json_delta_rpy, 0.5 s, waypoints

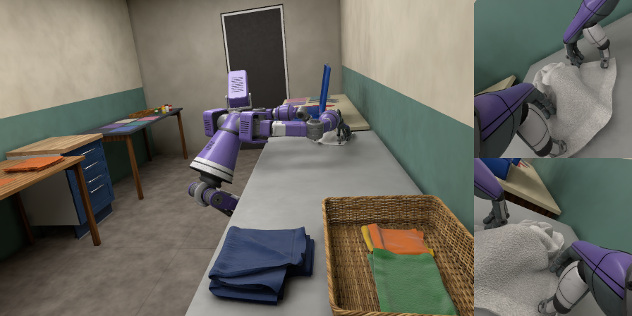R 678 -334 22, 6 1 -100, 99 10 6, 53, tips 16 11 125, 21 79 126, 4 79 125, -13 80 122. L 657 -164 21, 2 -2 -100, -90 44 -3, 49, tips 15 -15 124, 21 -79 125, 4 -79 126, -13 -79 121. Base. Camera -1120 -1620 608, 57 77 -28, 78 -61 -12

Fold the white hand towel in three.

{"right": {"position": {"x": -9.8, "y": -1.5, "z": -3.6}, "rotation": {"roll": -0.2, "pitch": 3.7, "yaw": 0.8}, "grip": 0.53, "thumb": {"thumb_x": -1.0, "thumb_y": 2.3, "thumb_z": -1.0}, "index": {"index_x": 0.0, "index_y": 0.2, "index_z": 0.0}, "middle": {"middle_x": 0.0, "middle_y": 0.5, "middle_z": 0.0}, "ring": {"ring_x": 0.0, "ring_y": 0.2, "ring_z": 0.0}}, "left": {"position": {"x": -0.8, "y": 0.3, "z": -4.6}, "rotation": {"roll": -0.5, "pitch": -1.1, "yaw": 0.0}, "thumb": {"thumb_x": 0.3, "thumb_y": -0.3, "thumb_z": 0.0}, "index": {"index_x": -0.5, "index_y": 1.4, "index_z": 0.0}, "middle": {"middle_x": 0.0, "middle_y": -0.1, "middle_z": 0.0}, "ring": {"ring_x": 0.0, "ring_y": -0.2, "ring_z": 0.0}}, "base": {"forward": -0.1, "left": 0.0, "turn_left": 0.0}}
